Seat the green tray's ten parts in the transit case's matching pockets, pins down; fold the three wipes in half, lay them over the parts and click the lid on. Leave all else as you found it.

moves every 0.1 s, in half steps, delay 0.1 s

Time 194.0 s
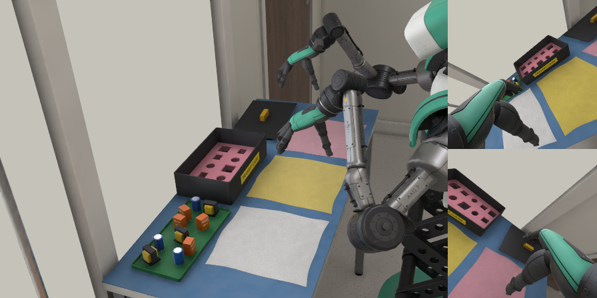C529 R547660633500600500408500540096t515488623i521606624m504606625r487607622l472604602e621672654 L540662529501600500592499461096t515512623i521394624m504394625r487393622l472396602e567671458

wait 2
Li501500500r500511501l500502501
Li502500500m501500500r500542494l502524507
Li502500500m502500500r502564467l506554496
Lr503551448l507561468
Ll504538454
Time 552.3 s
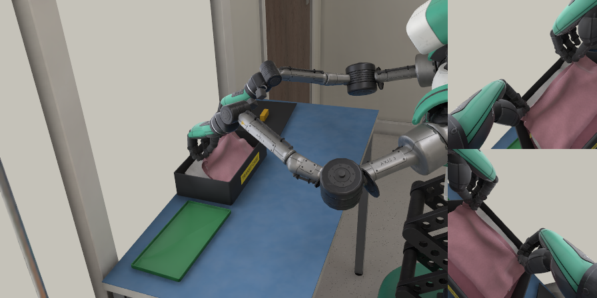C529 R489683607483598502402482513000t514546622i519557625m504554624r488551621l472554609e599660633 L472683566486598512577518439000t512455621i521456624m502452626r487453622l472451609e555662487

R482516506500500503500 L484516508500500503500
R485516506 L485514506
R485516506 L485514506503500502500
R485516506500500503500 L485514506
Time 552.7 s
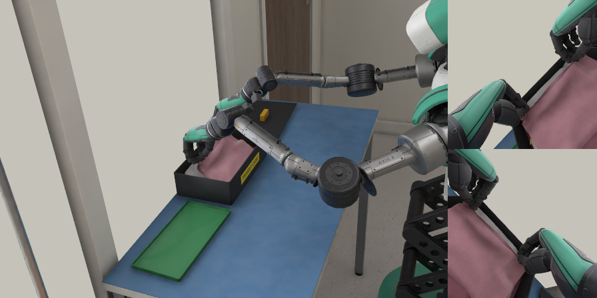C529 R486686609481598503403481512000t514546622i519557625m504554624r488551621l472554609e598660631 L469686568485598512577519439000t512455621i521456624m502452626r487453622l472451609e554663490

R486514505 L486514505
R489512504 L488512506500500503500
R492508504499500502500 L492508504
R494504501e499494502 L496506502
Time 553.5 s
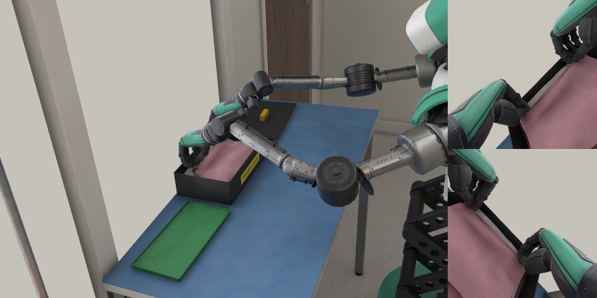C529 R482690610480598503403480512000t514546622i519557625m504554624r488551621l472554609e597659629 L465690569483598513576521439000t512455621i521456624m502452626r487453622l472451609e554664494

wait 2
R500498500
R497498500 L500498500
R497498500 L497498500
R496498502e497490500 L496498502
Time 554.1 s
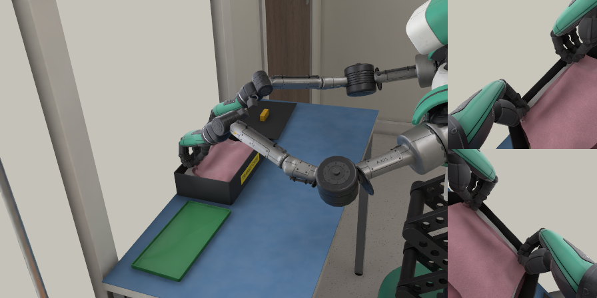C529 R482690610480598503403480512000t514546622i519557625m504554624r488551621l472554609e597659629 L465690569483598513576521439000t512455621i521456624m502452626r487453622l472451609e554664494

R494498501e497486500 L495498504
R495498504502502501500e497486500 L495498504498500499500
R496500502e498490499
Re499492502
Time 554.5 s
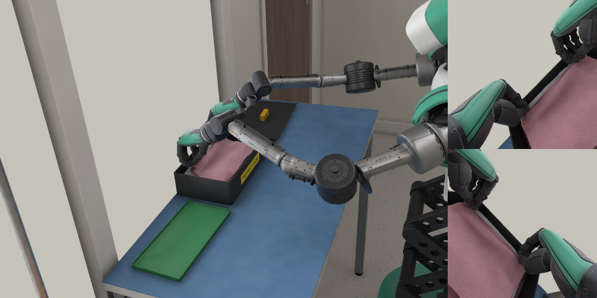C529 R481690611480598503403479513000t514546622i519557625m504554624r488551621l472554609e596657629 L464689570484598513577520439000t512455621i521456624m502452626r487453622l472451609e553663495

L500498500
hold
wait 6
Rt504519490i501485494m500495498r500501500l500501500 Lt506481491i498510495m503508495r500499500l500499500
Rt503505497i502494497m500502500r500507501l500506500 Lt505495497i500499499m502498498r500493500l498493501
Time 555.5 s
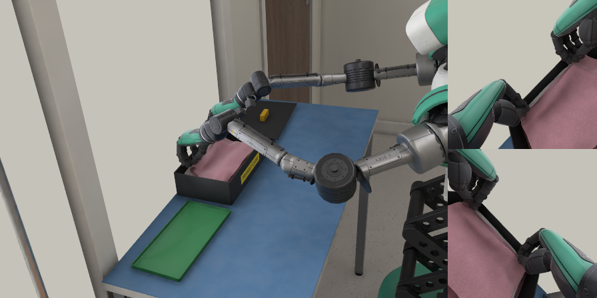C529 R481690611479598503403479513000t514546622i519557625m504554624r488551621l472554609e596656629 L464689570484598513577520439000t512455621i521456624m502452626r487453622l472451609e553663496

Rt501488502i501505500m500508501r500511500l500509500 Lt503511502i500487502m501491498r499481502l499486501
Rt500483502i500508500m500510501r500507499l500512500 Lt502517503i501483501m501487499r500487500l500483500
Rt500481503i500509501m500509501r500508500l501508500 Lt502518503i500485501m501488499r501493499
Rt500489502i500505501r500506500l500506500 Lt501510501i499490500m501490500r501496498l501494499
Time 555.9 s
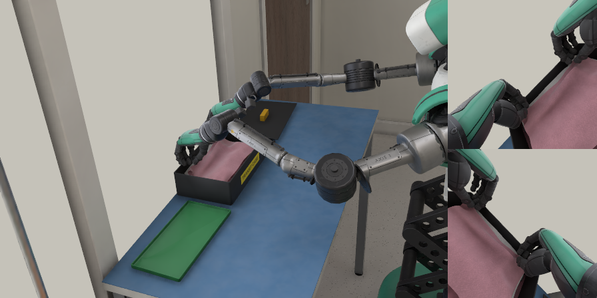C529 R481690611479598503403479513008t515538623i521560625m504561625r488560621l472562609e596656629 L464689570484598513577520439004t514463623i522444625m503444625r487438623l471438610e553663496

Rt500497501m500501500l500502500 Lt500503501i499496500m500495500
Rr500502500 Lm500498501
hold
hold
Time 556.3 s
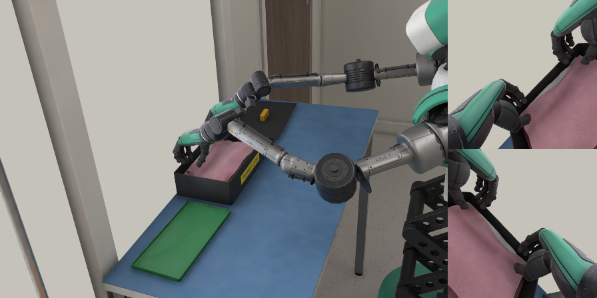C529 R481690611479598503403479513022t515528625i521566626m504565625r488566621l472568609e596656629 L464689570484598513577520439023t515472625i521435625m504434625r488435621l472432609e553663496

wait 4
R500496500 L503496500
R500492500 L503492500
R501484498 L501486498
R501478498498498499500 L501478498
R504472498 L503472500e498484496
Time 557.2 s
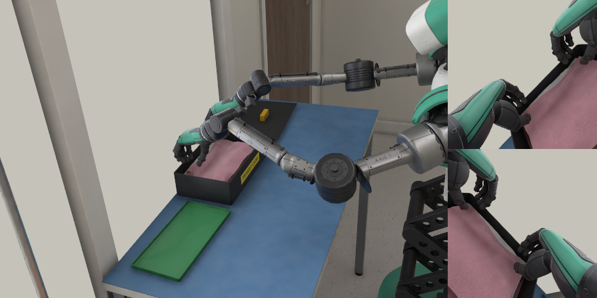C529 R481688611479598503403479513022t515528625i521566626m504565625r488566621l472568609e596655629 L464688570484598513577520439023t515472625i521435625m504434626r488434621l472432609e553663495

R507468498 L507466498
R514460495 L512460494500500497500
R518456494500500497500 L518456494
R518454494 L521454493498500496500
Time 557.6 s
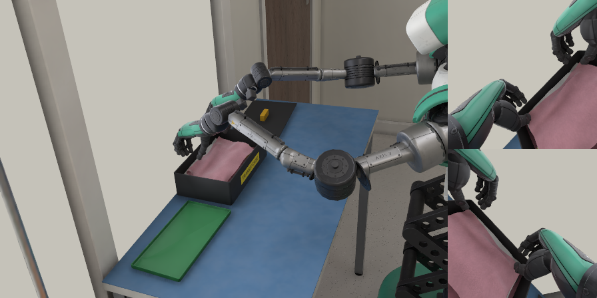C529 R482682610480598502403480512022t515528625i521566626m504565625r488566621l472568609e596653630 L465682569484598513577520439023t515472625i521435625m504434626r488434621l472432609e552660494

R518456494499500494500 L519460492
R515468494 L512468494
R509480495 L508482496498500499500
L504492498
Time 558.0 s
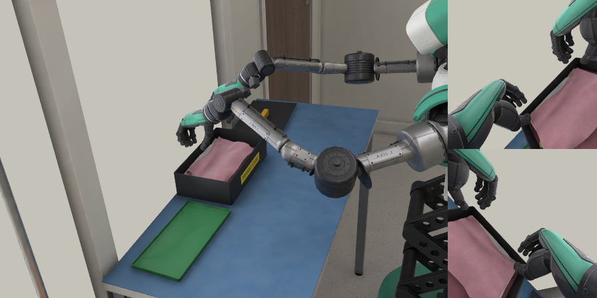C529 R485673609483598502402482513022t515528625i521566626m504565625r488566621l472568609e596650632 L469673568486598512577518439023t515472625i521435625m504434626r488434621l472432609e552657493

L502498501
hold
hold
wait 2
R505500509t500498499i500502499m500502500r500502500l500502500 L506498499
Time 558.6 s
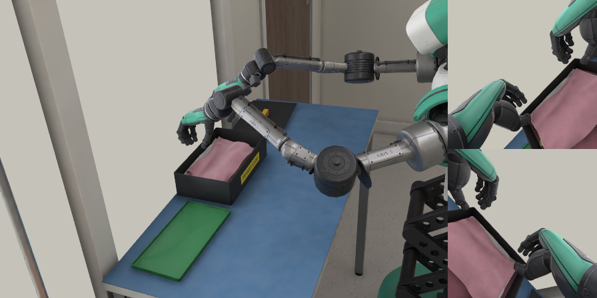C529 R486673609483598502402483513022t515528625i521566626m504565625r488566621l472568609e596650632 L469673568486598511577517439023t515472625i521435625m504434626r488434621l472432609e552656493

R511500521500502497500t500493499i500507499m500507500r500507500l500508500 L511498499500502500500
R522500543500504497500t500487500i500513500m500513500r500511500l501512500 L524500496498504499500
R533502561499506494500t500488500i500512500m500512500r500511500l501510500 L536500495497506498500
R541504578498508493500i500507500r500508500l500507500e530510562 L548500494495508496500
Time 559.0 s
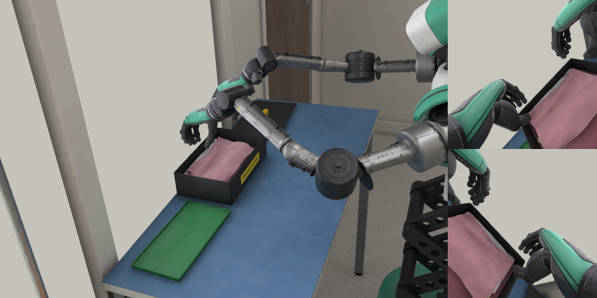C529 R489673615484599502402484514040t515520624i521575625m504575625r488574621l473577609e598651636 L472673567487599511576517437023t515472625i521435625m504434626r488434621l472432609e552657491

R543504582498508493500e533506561 L552498495495510496500
R546504584499508492500 L556500493496512495500
R544504583499508492500 L557500491496512495500
R544504583499508492500 L557500491496510495500
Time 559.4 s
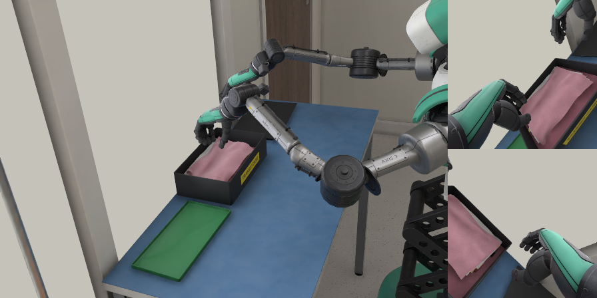C529 R498674632489599502403489520050t515514624i521579625m504580625r488580621l472582609e604653648 L484672566490599509572513432023t515472625i521435625m504434626r488434621l472432609e555658485

R544506583499508492500 L558500494496510495500
R541510580499508494500 L558500494494510495500
R538516575499508494500 L557500491494512495500e509494472
R534522567499506494500e533506533 L557498491496512495500
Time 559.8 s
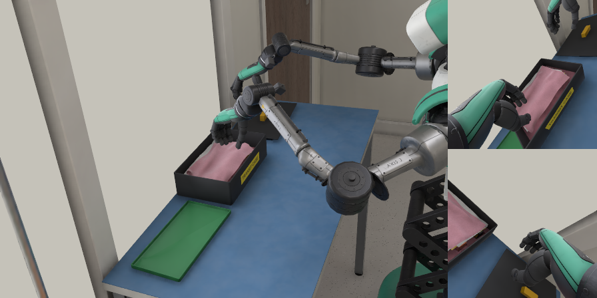C529 R507676648494600501404493526050t515514624i521579625m504580625r488580621l472582609e612655657 L496673564493600506567509426023t515472625i521435625m504434626r488434621l472432609e557659479

R530530559499504494500 L557500491496512495500
R527534557500504497500 L556500493496510495500
R527538554498504496500 L556500493495510496500
R525538555498504496500 L556498493495510496500
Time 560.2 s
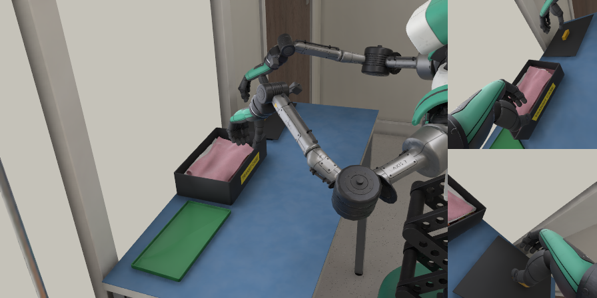C529 R514682661497600501405497530050t515514624i521579625m504580625r488580621l472582609e619657664 L507672563496600504561505421023t515472625i521435625m504434626r488434621l472432609e559658473

R525538555500504497500 L556500493495512494500
R525536552500504497500 L551500494496510495500
R521530544 L542498495497508498500
R515522532500502497500 L529500495497506498500
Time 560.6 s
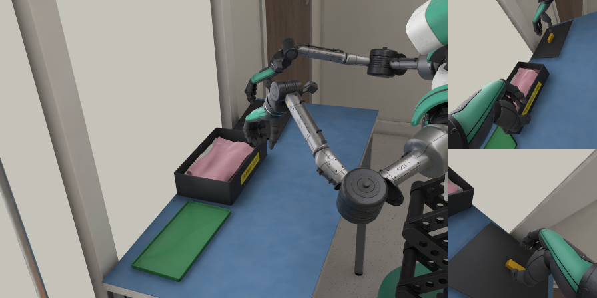C529 R519690672499600500405499532050t515514624i521579625m504580625r488580621l472582609e625661667 L518672561499600501555502417023t515472625i521435625m504434626r488434621l472432609e562658469

R510512520 L517500498
R505506509
hold
hold
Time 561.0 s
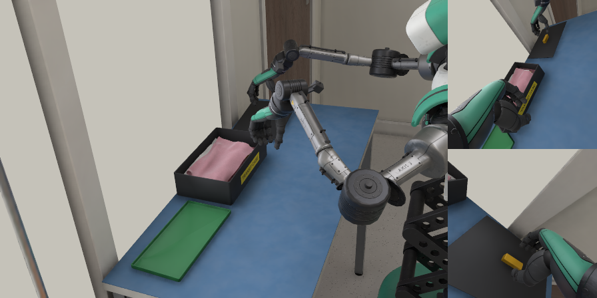C529 R521693676500600500405500533050t515514624i521579625m504580625r488580621l472582609e627662668 L521672561500600500553500415023t515472625i521435625m504434626r488434621l472432609e562658468

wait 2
R500502500t500504500i500497500m500497500r500497500l500498500
R500504500t500506500i500495500m500495500r500495500l500496500
R500512500l500496500
R500520500t500504500i500496500m500495500r500495500l500496500
R500526500500502500500t500506500i500497500m500499500r500497500l500497500
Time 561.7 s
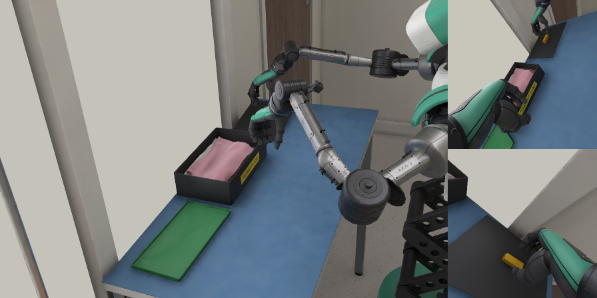C529 R521694676500600500406500533041t515519624i521575625m504575625r488576621l472578609e627662668 L521672561500600500553500415023t515472625i521435625m504434626r488434621l472432609e562658468

R501528498t500500501i500499500m500499500l500499500
R501528498t500505500i500497500m500498500l500499500
R500528500t500499500i500499500m500499500e507506501
R500526500t500499500e504504501
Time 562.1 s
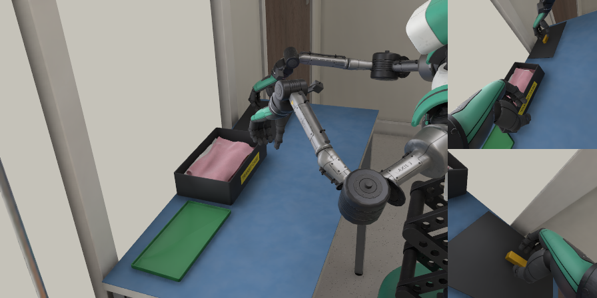C529 R521700675500600500406500533035t515522625i521572625m504573625r488573621l472576609e628665668 L521672561500600500553500415023t515472625i521435625m504434626r488434621l472432609e562658468

R500522500i500501500
R500516500
R500508500499500502500
hold
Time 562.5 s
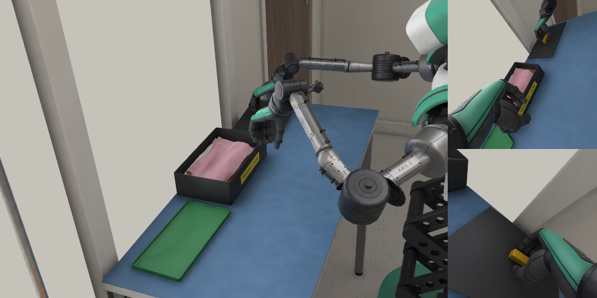C529 R521704676500600500406500534035t515522625i521572625m504573625r488573621l472575609e628665668 L521672561500600500553500415023t515472625i521435625m504434626r488434621l472432609e562658468

hold
hold
hold
Rt500504500i500498500m500498500r500498500l500498500
Rt500506500i500495500m500495500r500495500l500495500
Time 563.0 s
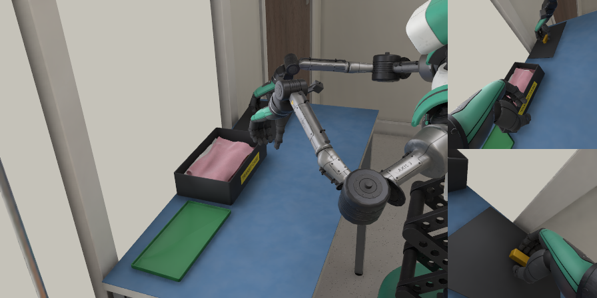C529 R521705676500600500406500533036t515522625i521572625m504573625r488573621l472575609e628666668 L521672561500600500553500415023t515472625i521435625m504434626r488434621l472432609e562658468

hold
Rt500505500i500495500m500495500r500495500l500495500
Rt500505500i500495500m500495500r500495500l501495500
Rt500505500i500495500m500495500r500495500l501495500
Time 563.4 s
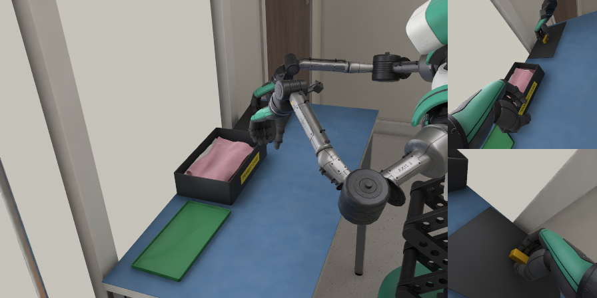C529 R521705676500600500406500533023t515528625i521566625m504567625r488567621l472569609e628666668 L521672561500600500553500415023t515472625i521435625m504434626r488434621l472432609e562658468

Rt500504500i500495500m500495500r500495500l500494500
Rt500505500i500495500m500495500r500495500l500495500
Rt500500499i500499500m500495500r500495500l500495500
Rt501511496i500495498m500498499r500499500l500496500
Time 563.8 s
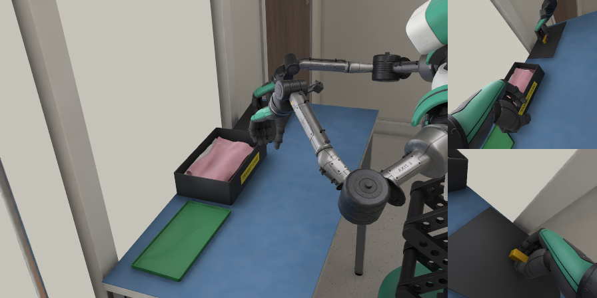C529 R521705676500600500406500533015t515532625i521562626m504562626r488562622l472563609e628666668 L521672561500600500553500415023t515472625i521435625m504434626r488434621l472432609e562658468

Rt502523491i500489496m500496497r500497499
Rt504532486i499485494m500494496r500496498
Rm500493497
Rt503529487
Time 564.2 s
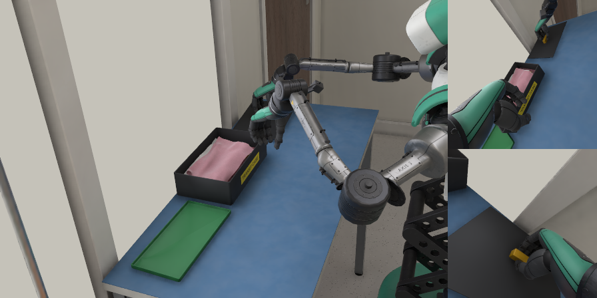C529 R521705676500600500406500533012t515534624i521561625m504561625r487561622l472559609e628666668 L521672561500600500553500415023t515472625i521435625m504434626r488434621l472432609e562658468

Rt503529488
R500500500500502500500i500485494
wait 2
R500496500
R500494500
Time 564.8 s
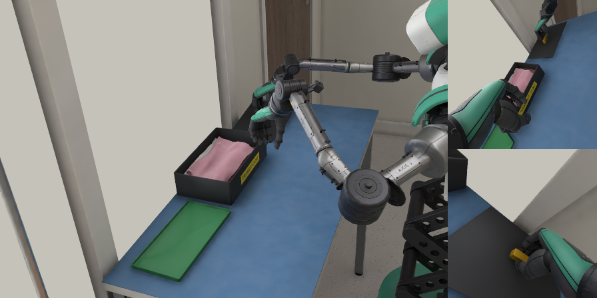C529 R521705676500600500406500534012t515534624i521561625m504561625r487561622l472559609e628666668 L521672561500600500553500415023t515472625i521435625m504434626r488434621l472432609e562658468

R500486500
R501476498
R503466500
R503460500501500498500
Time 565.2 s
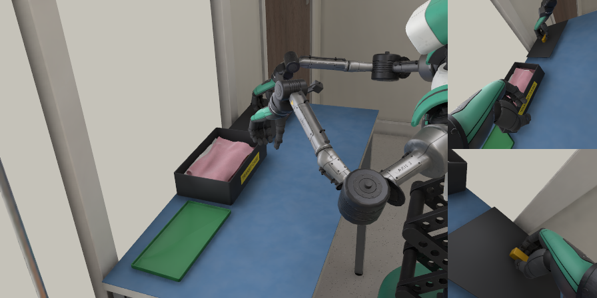C529 R521702675500600500406500534012t516535624i521562625m504561625r487560621l472559609e628665668 L521672561500600500553500415023t515472625i521435625m504434626r488434621l472432609e562658468

R502450501
R501440498
R501436498500502500500t501527488i500483493m501492496r501496499
R501434498
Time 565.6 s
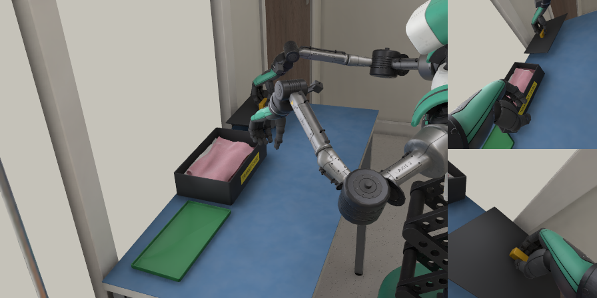C529 R521692676500600500406500534012t516535624i521562625m504561625r487560621l472559609e627662668 L521672561500600500553500415023t515472625i521435625m504434626r488434621l472432609e562658468

R504438498500502500500
R504444498
R503460500
R500476500
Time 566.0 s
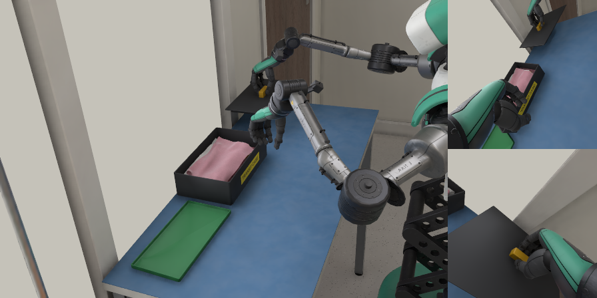C529 R521680675500600500406500535012t516535624i522562625m504561625r488560622l472559609e626657669 L521672561500600500553500415023t515472625i521435625m504434626r488434621l472432609e562658468

R500488500
hold
hold
R499498494
R495498484
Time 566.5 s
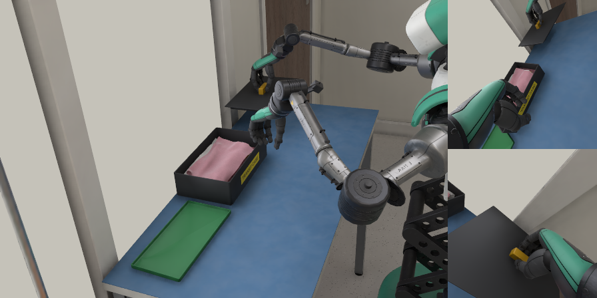C529 R521678675500600500406500535012t516535624i522562625m504561625r488560622l472559609e625656668 L521672561500600500553500415023t515472625i521435625m504434626r488434621l472432609e562658468

R489498466e488494493
R481498450t500527488i498483494m500492497r501495498 L501500498
R475496438
R473496431
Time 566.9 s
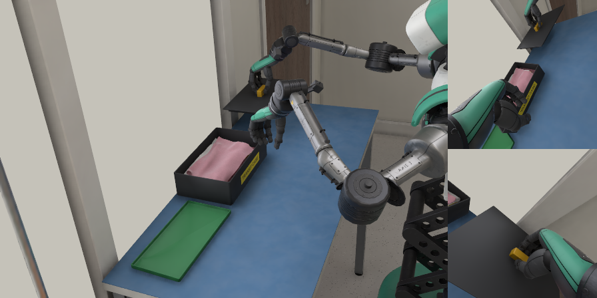C529 R519678669500600500406500535012t516535624i521562625m504561625r488560622l472559609e623656667 L521672561500600500553500415023t515472625i521435625m504434626r488434621l472432609e562658468

R471496427
R473498428
R473498428
R471498429
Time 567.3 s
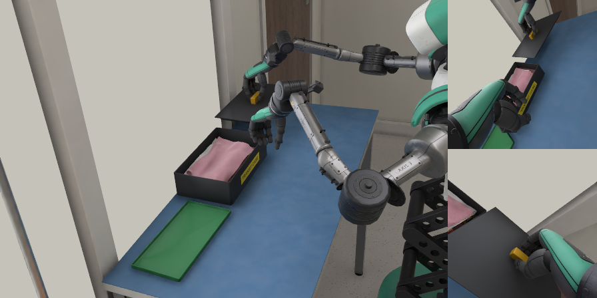C529 R513678655500600500406500535012t516535624i520562625m504561625r488560621l472559609e616656661 L521673561500600500553500415023t515472625i521435625m504434626r488434621l472432609e562658468

R471496427
R473496428e467488464
R475496435e471486465
R477498444t499526489
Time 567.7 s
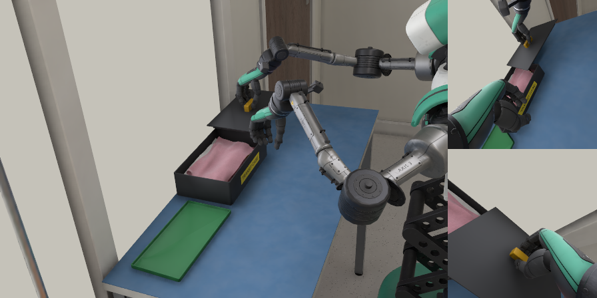C529 R507678640500600500406500535012t516535624i520562625m504561625r488560621l472559609e608654653 L521673561500600500553500416023t515472625i521435625m504434626r488434621l472432609e562658468

R484496459
R491498475
R497498490
hold
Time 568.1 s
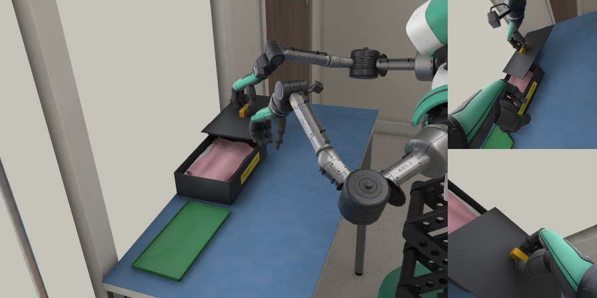C529 R503678631500600500406500535012t516535624i520562625m504561625r488560621l472559609e604653648 L521673561500600500553500415023t515472625i521435625m504434626r488434621l472432609e562657468

hold
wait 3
R503496500
hold
Rt498526489
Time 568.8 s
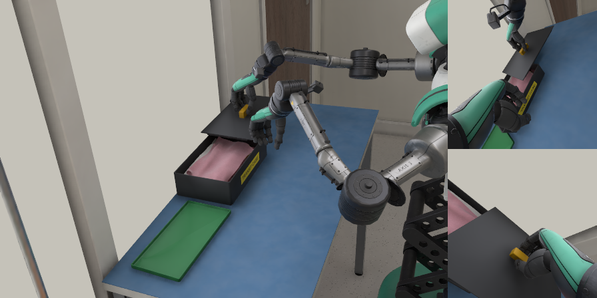C529 R503678631500600500406500535012t516535624i520562625m504561625r488560621l472559609e604653648 L521673561500600500553500415023t515472625i521435625m504434626r488434621l472432609e562657468

hold
hold
B500503500
B500512500
